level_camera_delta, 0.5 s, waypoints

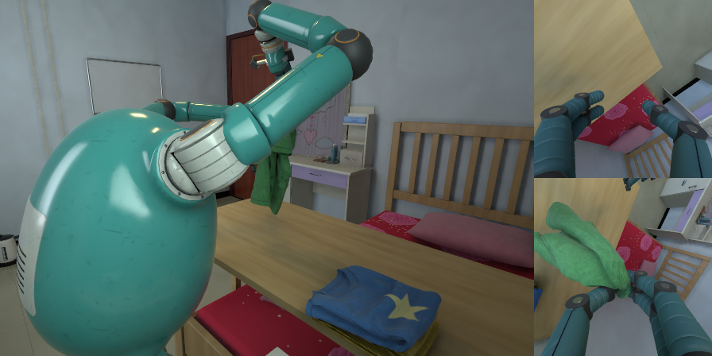R 68 -30 940, 35 80 48, 20 -57 80, 0, tips 0 -9 146, 12 5 147, -12 4 148. L -39 262 1260, 26 93 27, -5 -27 96, 53, tips 0 36 145, 12 -34 147, -12 -34 147. Base. Camera 1273, 0 24 97, 100 -1 0

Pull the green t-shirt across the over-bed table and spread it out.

R490502488504526526500t500512495i500492497m500489495 L500500500500500500501t500500500i500500500m500500500 B500500500
